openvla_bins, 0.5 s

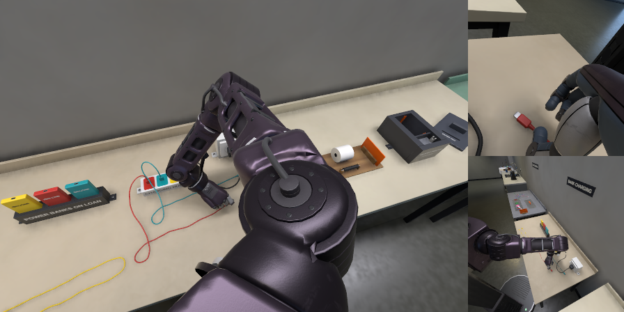R -34 138 739, 19 39 90, 77 51 -38, 12, tips 14 22 90, 14 57 92, 5 36 62, -8 33 56, -18 33 50. Base. Head -61 53. Camera 718, 0 -60 -80

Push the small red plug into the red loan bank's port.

140 145 149 129 152 158 38 128 128 128 128 128 128 128 128 128 128 128 128 128 128 128 128 128 128 128 128
